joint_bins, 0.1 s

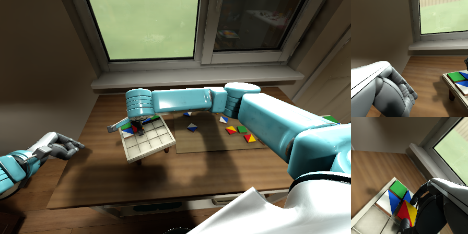R joints 75 26 -78 106 35 -89 79, 525 -67 901, -2 2 -100, 100 -5 -2, 20, tips 17 22 107, 17 70 107, 6 44 63. L joints 80 57 -89 126 30 -53 108, 503 127 938, 13 -54 -83, -98 -18 -4, 0, tips 21 -44 80, 18 -47 124, 6 -43 74. Torso joints 283. Base. Head -28 47. Camera 148 -37 1337, 60 -32 -73, -47 -88 0

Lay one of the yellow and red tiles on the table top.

127 128 128 127 128 129 129 14 128 128 128 128 128 128 128 128 128 128 128 128 128 128 128 128 0 128 128 128 128 128 128 128 128 128 128 128 128 128 128 128
